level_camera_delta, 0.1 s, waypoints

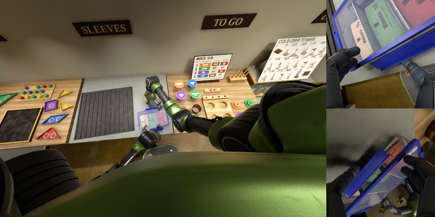R -64 821 376, 29 79 -55, 81 -51 -29, 77, tips 0 -47 145, 12 49 146, -12 46 147. L -92 822 194, -29 79 55, 81 50 -30, 76, tips 0 46 145, 12 -45 147, -12 -50 146. Base. Camera 866, 0 91 41, 100 0 0

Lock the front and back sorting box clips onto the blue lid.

R502500501502504510498t500501500i500497501m500500500 L497499499497503490499t500502500i500499501m500508501 B500500500
